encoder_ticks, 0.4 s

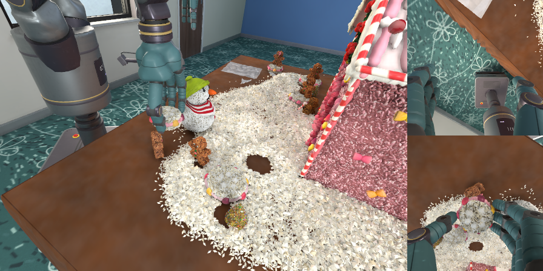R joints 14 27 -33 103 3 37 -116, 524 -627 944, 5 0 -100, 31 95 2, 91, tips 0 -63 232, 37 58 235, 0 56 234, -37 57 234. L joints -18 33 -26 91 -8 58 90, 715 266 1084, 0 0 -100, 0 -100 0, 202, tips 0 120 232, 37 -117 234, 0 -117 234, -37 -117 234. Torso joints 109. Camera 529 -1196 1307, 17 76 -62, 98 -17 6
2209,2356,1676,3223,2078,2474,724,91,0,-63,232,37,58,235,0,56,234,-37,57,234,1846,2421,1756,3081,1960,2703,3072,202,0,120,232,37,-117,234,0,-117,234,-37,-117,234,109

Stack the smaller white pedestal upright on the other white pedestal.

2265,2452,1700,3024,2110,2557,748,76,0,-56,231,37,55,234,0,51,234,-37,52,234,1847,2422,1756,3080,1961,2705,3072,202,0,120,232,37,-117,234,0,-117,234,-37,-117,234,109
